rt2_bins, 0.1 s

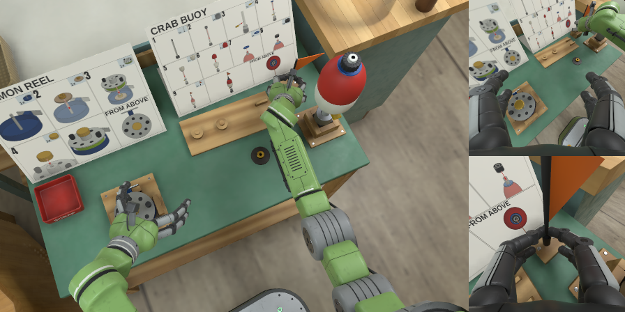R 729 -439 68, 55 -56 -62, -71 -70 0, 0, tips 19 -8 146, 18 8 146, -18 27 146, -18 -28 147. L 537 59 273, 54 -55 -64, -71 -70 0, 124, tips 19 70 147, 18 -70 146, -18 -70 147, -18 70 147. Camera 281 -1 1157, 28 -16 -95, -48 -88 0

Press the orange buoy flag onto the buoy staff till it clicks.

0 129 128 138 128 128 128 255 128 128 128 128 128 128 128 128 128 128 128 128 128 128 128 128 128 128 4 128 128 128 128 128 128 128 128 128 128 128 128
